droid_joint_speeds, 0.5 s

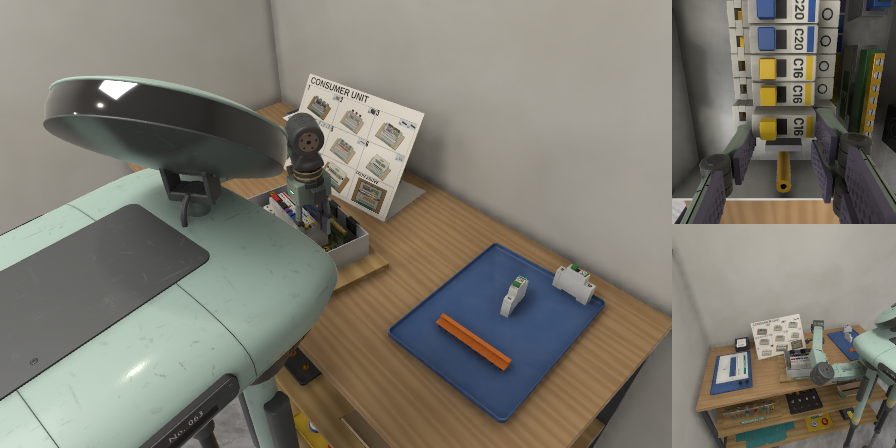R joints -99 106 66 125 62 99 -106, 521 179 111, 0 0 -100, 96 -29 0, 44. Torso joints 570. Base. Camera -88 -453 829, 57 53 -63, 65 -76 -4

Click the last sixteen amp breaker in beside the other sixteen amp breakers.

[0.00, -0.05, 0.11, 0.06, 0.10, -0.07, -0.01, 0.71, -0.001, 0.000, 0.000, 0.000]
